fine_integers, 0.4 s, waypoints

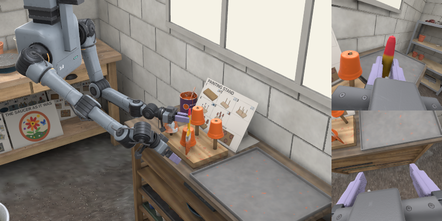R 734 -298 1177, 38 52 -76, 80 -59 0, 94. L 680 112 1123, 100 -1 -2, -1 -100 1, 20. Base. Camera 1303 -1848 2300, -31 82 -48, 94 35 -1
73433,-29770,117670,-24029,-12128,-8808,9400,67986,11192,112336,22288,-62,21941,2014,0,0,0

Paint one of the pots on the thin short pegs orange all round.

73444,-29778,117696,-24028,-12124,-8807,9400,66881,13396,113423,22284,-64,21947,8,7,-11,1
